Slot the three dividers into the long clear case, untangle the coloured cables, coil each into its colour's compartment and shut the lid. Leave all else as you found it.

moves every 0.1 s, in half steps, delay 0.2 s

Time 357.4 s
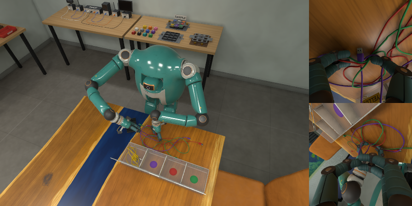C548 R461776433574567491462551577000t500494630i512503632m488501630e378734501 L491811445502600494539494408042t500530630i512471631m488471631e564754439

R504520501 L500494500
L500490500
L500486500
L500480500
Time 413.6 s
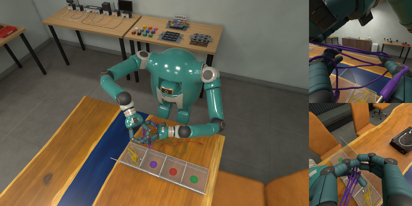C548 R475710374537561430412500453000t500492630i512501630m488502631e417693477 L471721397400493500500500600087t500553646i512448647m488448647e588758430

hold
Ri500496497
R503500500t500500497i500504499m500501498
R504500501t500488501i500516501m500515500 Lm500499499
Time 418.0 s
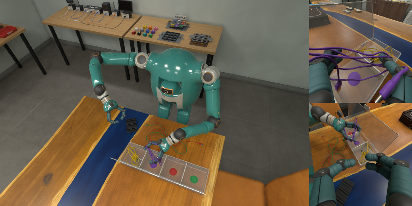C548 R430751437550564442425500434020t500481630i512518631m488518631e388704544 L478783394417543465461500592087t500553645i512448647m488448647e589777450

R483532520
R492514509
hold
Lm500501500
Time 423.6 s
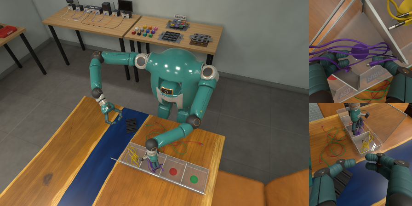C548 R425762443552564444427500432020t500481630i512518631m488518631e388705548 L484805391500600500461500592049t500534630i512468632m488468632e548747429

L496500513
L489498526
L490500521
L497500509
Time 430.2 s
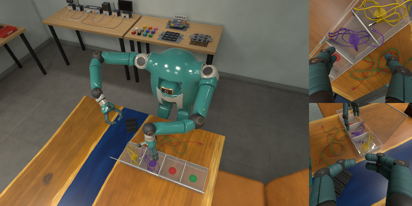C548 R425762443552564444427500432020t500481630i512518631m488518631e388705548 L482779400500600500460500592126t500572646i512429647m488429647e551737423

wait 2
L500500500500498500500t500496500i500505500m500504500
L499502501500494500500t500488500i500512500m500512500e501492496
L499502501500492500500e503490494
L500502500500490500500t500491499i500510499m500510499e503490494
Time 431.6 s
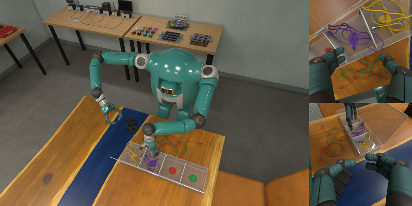C548 R425762443552564444427500432020t500481630i512518631m488518631e388705548 L481781401500600500436500577077t500552646i512457647m488458647e552735422

L497506503501478501500t500491500i500512500m500512500
L497506503500478500500t500491500i500512500m500512500
L497506503500478500500t500488500i500512500m500511500
L500506503500478500500t500488500i500506500m500505500
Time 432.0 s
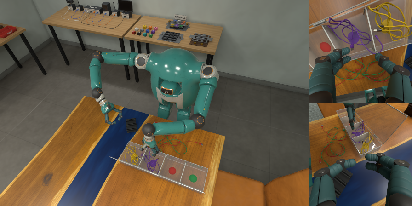C548 R425762443552564444427500432020t500481630i512518631m488518631e388705548 L481783402500600500424500565052t500541646i512471647m488472647e552736423

L500506503500478500500t500488500i500504500m500504500
L499506501500478500500t500488500i500502500
L497506503500478500500t500497499i500504499m500504499
L497506503500478500500t500497500i500501500m500501500
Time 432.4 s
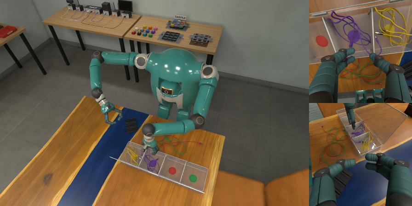C548 R425762443552564444427500432020t500481630i512518631m488518631e388705548 L480784403500600500414500551030t500527646i512480647m488480647e551738423

L497504503500478500500t500497499i500502499m500501499
L499504501500478500500t500493499i500503499m500503499
L500506503500478500500t500499500i500501500m500499500
L499506504500478500500t500498500i500502500m500502500
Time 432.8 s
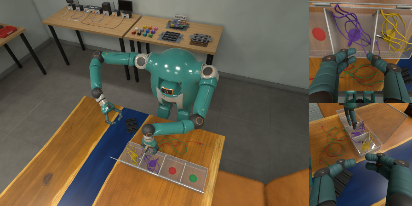C548 R425762443552564444427500432020t500481630i512518631m488518631e388705548 L480785403500600500407500536022t500522645i512482646m488482646e551739424

L497506503500478500500t500501501i500498501m500498501
L499506501500478500500e494512509
L499506501500478500500
L497506503500480500500
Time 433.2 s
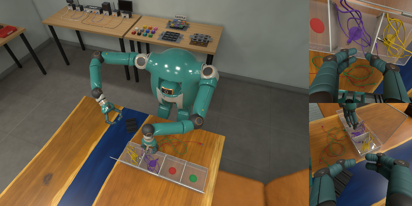C548 R425762443552564444427500432020t500481630i512518631m488518631e388705548 L480786404500600500402500520020t500520645i512483646m488483646e550741425

L497504503500482500500i500499500
L499504501500486500500e503496497
L500502500500490500500
L500500500e503490494
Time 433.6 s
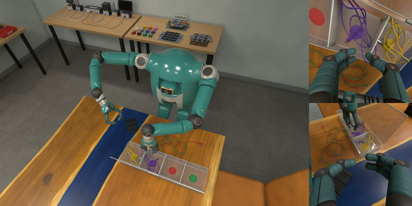C548 R425762443552564444427500432020t500481630i512518631m488518631e388705548 L479787404500600500400500505022t500520646i512481647m488482647e550741426

L500500503500498500500
L500500500500498500500
L500502500500498500500
L500500500500498500500
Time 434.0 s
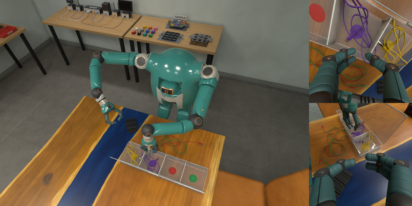C548 R425762443552564444427500432020t500481630i512518631m488518631e388705548 L479787404500600500400500501022t500520646i512481647m488482647e550740425

L500500500
hold
hold
L501510499500506511500t500497499i500502499m500502499
L503520497502514524500t500494498i500505499m500504499
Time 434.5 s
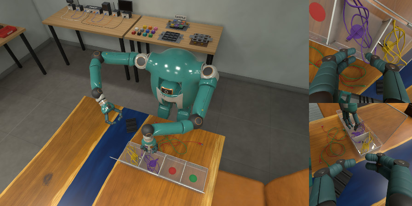C548 R425762443552564444427500432020t500481630i512518631m488518631e388705548 L479788404500600500400500500022t500520646i512481647m488482647e550740425

L506532494503520534500t500498500i500502500m500501500
L504536496505524538500t500496499i500503499m500503499
L503534497502518530500t500502501i500499501m500499501
L500526497500510517500
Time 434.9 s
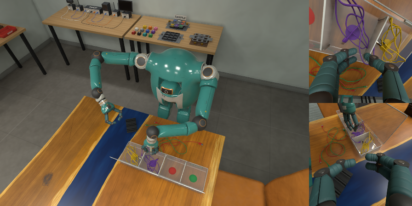C548 R425762443552564444427500432020t500481630i512518631m488518631e388705548 L479793404481598503403481511016t500517645i512484646m488484646e562748425

L497526500500506508500
L497528500
L497528500
L499526501
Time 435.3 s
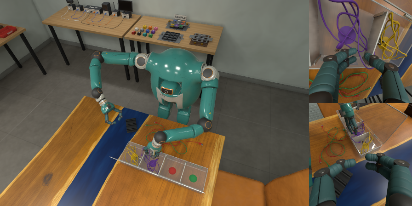C548 R425762443552564444427500432020t500481630i512518631m488518631e388705548 L479799404469595506407469519018t500518645i512483647m488483647e566752427

L499516501
L500504500
hold
hold
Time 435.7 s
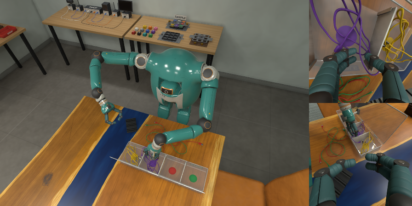C548 R425762443552564444427500432020t500481630i512518631m488518631e388705548 L479803404470595506407469518018t500518645i512483647m488483647e566754428

Lt500496500i500505500m500505500
Lt500495500i500506500m500506500
Lt500495500i500506500m500506500
Lt500495500i500506500m500506500
Lt500495500i500506500m500506500
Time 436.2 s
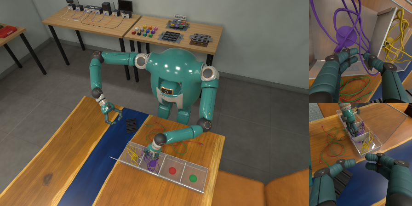C548 R425762443552564444427500432020t500481630i512518631m488518631e388705548 L479803404470595506407469518009t500514646i512488647m488488647e566754428

Lt500495500i500506499m500506499
Lt500495500i500507499m500506499
Lt500495500i500506500m500506500
Lt500494500i500506500
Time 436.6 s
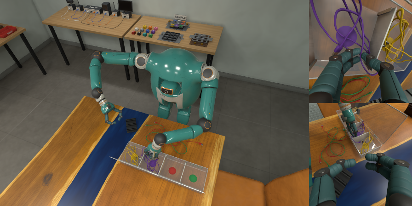C548 R425762443552564444427500432020t500481630i512518631m488518631e388705548 L479803404470595506407469518000t500509646i512493647m488493647e566754428

Lt500496498i500504498m500503498
Lt500491496i500508496m500507497
Lt500488495i500510496m500509496
hold
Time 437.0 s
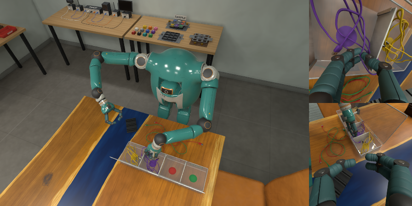C548 R425762443552564444427500432020t500481630i512518631m488518631e388705548 L479803404470595506407469518000t500509647i512494648m488495647e566754428

hold
Lt500490496
hold
hold
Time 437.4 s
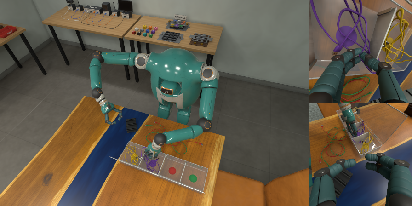C548 R425762443552564444427500432020t500481630i512518631m488518631e388705548 L479803404470595506407469518000t500507647i512495648m488496647e566754428

hold
hold
hold
hold
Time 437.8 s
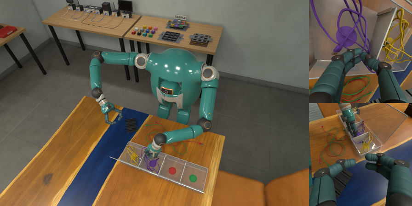C548 R425762443552564444427500432020t500481630i512518631m488518631e388705548 L479803404470595506407469518000t500507647i512495648m488496647e566754428

L500482500500500494500
L500462497500500492500
L497452497498500490500
L500452497498500487500
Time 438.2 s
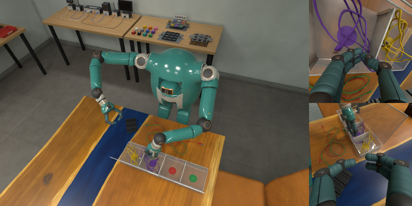C548 R425762443552564444427500432020t500481630i512518631m488518631e388705548 L479799403473596505406472519000t500507647i512495648m488496647e564751426

L501450496498500487500e477472489
L506452491497498486500
L512460484497496483500
L518464476497494483500
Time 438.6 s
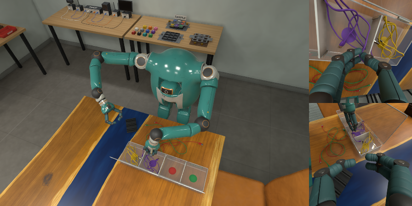C548 R425762443552564444427500432020t500481630i512518631m488518631e388705548 L480789402482598504403482518000t500507647i512495648m488496647e560744424

L524474473497494483500
L524478473498494484500
L522482474498494484500
L518486479498496487500
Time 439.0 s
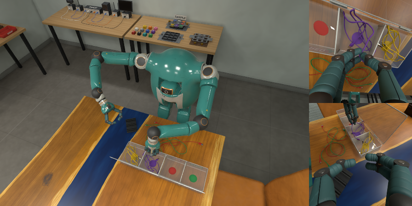C548 R425762443552564444427500432020t500481630i512518631m488518631e388705548 L484782396494600501401494514000t500507647i512495648m488496647e557737421

L508492489
L503498497
hold
hold
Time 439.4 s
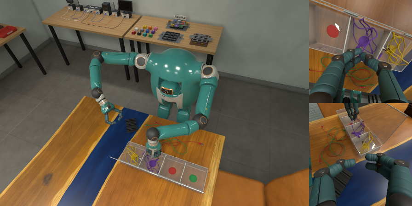C548 R425762443552564444427500432020t500481630i512518631m488518631e388705548 L487780393500600500401500512000t500507647i512495648m488496647e555734421

hold
hold
hold
hold
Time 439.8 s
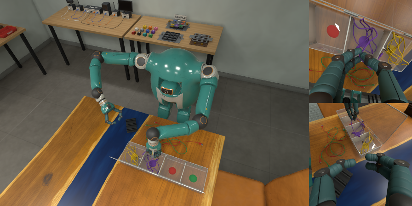C548 R425762443552564444427500432020t500481630i512518631m488518631e388705548 L487780393500600500401500512000t500507647i512495648m488496647e555734421

hold
hold
hold
hold
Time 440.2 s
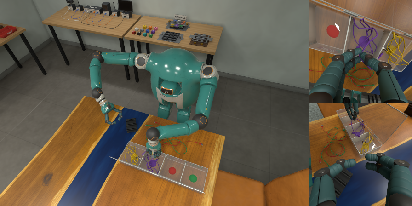C548 R425762443552564444427500432020t500481630i512518631m488518631e388705548 L487780393500600500401500512000t500507647i512495648m488496647e555734421

hold
L507498498500488500500
L514496497500474500500
L520494494500462500500e522492491
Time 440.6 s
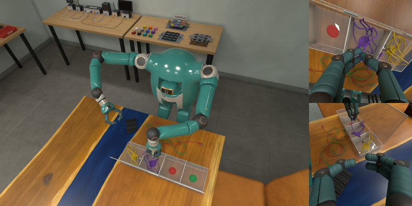C548 R425762443552564444427500432020t500481630i512518631m488518631e388705548 L487780393500600500400500509000t500507647i512495648m488496647e556734420

L523496494500456500500e528486488
L523502494500458500500e527488490
L517514497500464500500
L510528498500474500500
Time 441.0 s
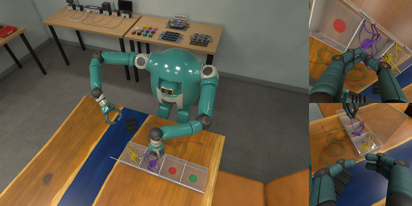C548 R425762443552564444427500432020t500481630i512518631m488518631e388705548 L492780392500600500402500479000t500507647i512495648m488496647e561732418

L503542500500482500500
L500542500500486500500
L499534499500490500500
L500520500
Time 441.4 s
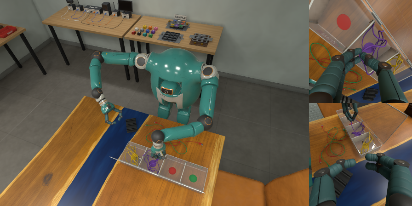C548 R425762443552564444427500432020t500481630i512518631m488518631e388705548 L493787392500600500407500463000t500507647i512495648m488496647e562736419

L500506500500498500500
L500500500
hold
hold
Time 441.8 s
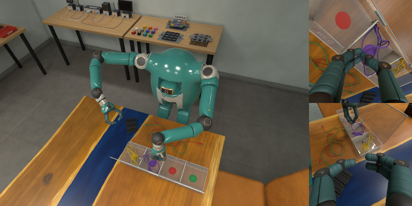C548 R425762443552564444427500432020t500481630i512518631m488518631e388705548 L493790392500600500408500460000t500507647i512495648m488496647e562737420

hold
hold
hold
hold
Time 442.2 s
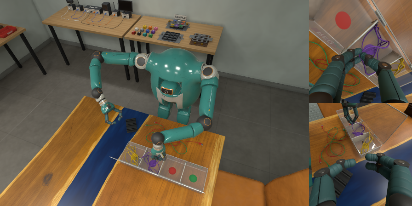C548 R425762443552564444427500432020t500481630i512518631m488518631e388705548 L493790392500600500408500461000t500507647i512495648m488496647e562737420

hold
hold
hold
hold
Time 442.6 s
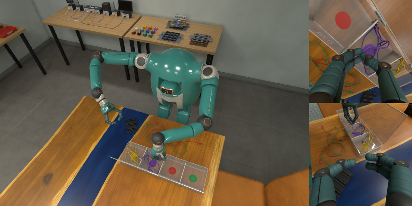C548 R425762443552564444427500432020t500481630i512518631m488518631e388705548 L493790392500600500408500461000t500507647i512495648m488496647e562737420

hold
hold
hold
hold
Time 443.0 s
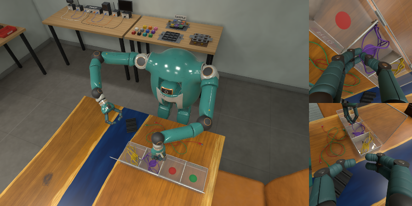C548 R425762443552564444427500432020t500481630i512518631m488518631e388705548 L493790392500600500408500461000t500507647i512495648m488496647e562737420

hold
hold
hold
hold
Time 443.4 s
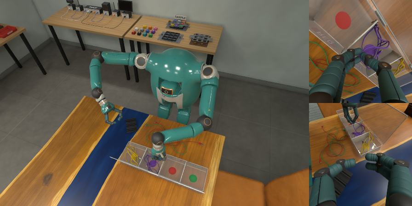C548 R425762443552564444427500432020t500481630i512518631m488518631e388705548 L493790392500600500408500461000t500507647i512495648m488496647e562737420

hold
hold
hold
hold
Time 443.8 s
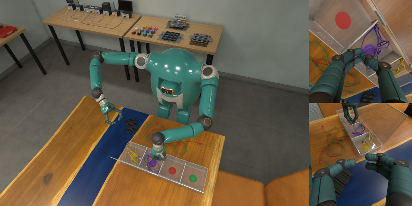C548 R425762443552564444427500432020t500481630i512518631m488518631e388705548 L493790392500600500408500461000t500507647i512495648m488496647e562737420

L494514503
L489528509
L489536511
L489538509
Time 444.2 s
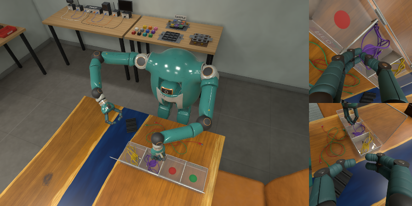C548 R425762443552564444427500432020t500481630i512518631m488518631e388705548 L492793393500600500408500461000t500507647i512495648m488496647e561739421

L489536509
L492532506
L492530503
L493530502
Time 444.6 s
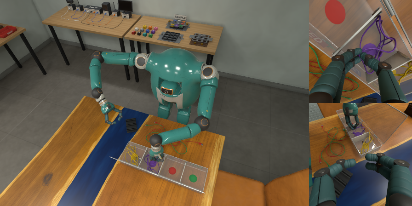C548 R425762443552564444427500432020t500481630i512518631m488518631e388705548 L490801395500600500408500461000t500507647i512495648m488496647e559742423

L496526501
L496522501
L496524501
L497522500
